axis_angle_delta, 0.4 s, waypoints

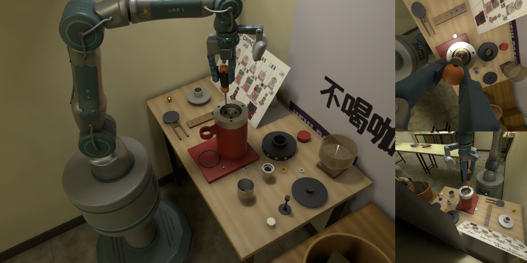R 501 -73 378, 1 0 -100, 85 -52 1, 31. Base. Camera 206 -814 980, 15 67 -73, 94 -32 -10

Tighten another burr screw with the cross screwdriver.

position: 0.5 0.2 1.9; rotation: 0.00 0.01 1.00 23.6; gripper: 2.1
base: 0.0 0.0 0.0
